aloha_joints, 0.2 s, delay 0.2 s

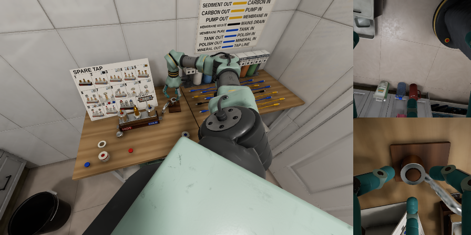R joints 53 73 -62 71 -126 95 51, 429 -602 84, 0 1 -100, -13 99 1, 54, tips 0 -35 147, 30 17 147, -30 17 147. L joints 114 77 -91 123 -122 134 -91, 344 384 338, 0 0 -100, 0 -100 0, 142, tips 0 82 147, 71 -41 147, -71 -41 147. Torso joints 402. Base. Head -57 50. Camera 66 -66 652, 34 -54 -77, -84 -54 0
[1.992, 1.338, -1.590, 2.147, -2.132, 2.331, -1.583, 1.00, 0.000, 0.082, 0.147, 0.071, -0.041, 0.147, -0.071, -0.041, 0.147, 0.926, 1.268, -1.085, 1.243, -2.194, 1.658, 0.886, 0.38, 0.000, -0.035, 0.147, 0.030, 0.017, 0.147, -0.030, 0.017, 0.147, 0.402, 0.000, 0.000, 0.000, -1.002, 0.881]

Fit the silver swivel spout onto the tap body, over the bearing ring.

[1.992, 1.338, -1.590, 2.148, -2.132, 2.331, -1.583, 1.00, 0.000, 0.082, 0.147, 0.071, -0.041, 0.147, -0.071, -0.041, 0.147, 0.913, 1.267, -1.083, 1.242, -2.190, 1.637, 0.889, 0.38, 0.000, -0.035, 0.147, 0.030, 0.017, 0.147, -0.030, 0.018, 0.147, 0.402, 0.000, 0.000, -0.001, -1.002, 0.881]
